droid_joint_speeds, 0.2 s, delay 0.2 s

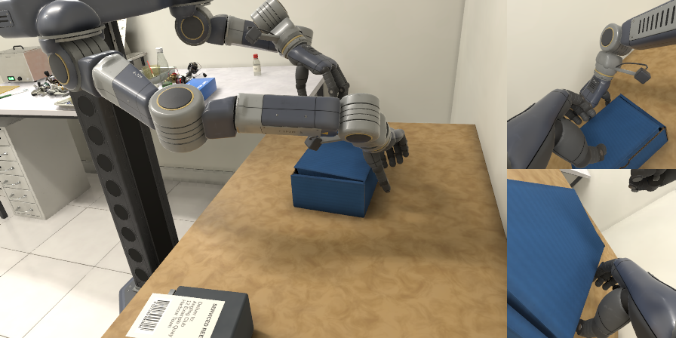R joints 10 75 -75 28 118 -66 -99, 668 -18 818, 27 20 -94, -15 98 16, 65, tips 15 6 124, 21 87 125, 4 87 125, -12 87 122, -28 89 109. L joints 25 74 -71 105 41 -82 61, 521 3 952, 13 -17 -98, -96 20 -17, 48, tips 15 -16 124, 21 -78 125, 4 -79 126, -12 -79 122, -27 -81 109. Torso joints 487. Base. Camera 788 -777 1246, -45 77 -46, 89 44 -12

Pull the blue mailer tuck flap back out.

[0.00, 0.00, 0.00, 0.00, 0.00, 0.00, 0.00, 0.33, 0.000, 0.000, 0.000, 0.000, 0.000, 0.000, 0.000, 0.000, 0.000, 0.000, 0.000, 0.000, 0.000, 0.000, 0.000, 0.28, -0.52, -1.15, 0.17, -2.03, 0.27, 0.66, 0.50, 0.000, 0.000, 0.000, 0.000, 0.000, 0.000, 0.000, 0.000, 0.000, 0.000, 0.000, 0.000, 0.000, 0.000, 0.000, 0.000, 0.000, 0.000, 0.00]
